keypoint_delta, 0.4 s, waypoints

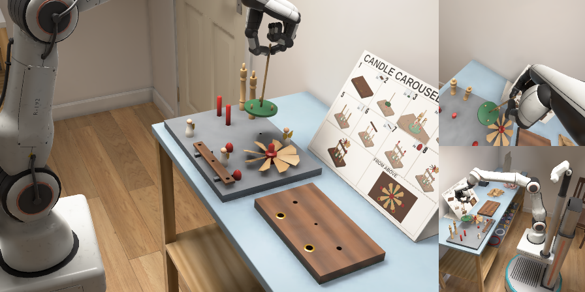R 130 519 1263, 0 100 0, 94 0 34, 0, tips 24 54 154, 27 76 157, 10 63 89, -15 61 80, -31 59 73. Base. Camera 1609, 0 53 85, 100 0 0

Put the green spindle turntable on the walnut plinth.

R521507405499500499508499501t501506497i501493496m500500500r500500500l501500500 B500500500
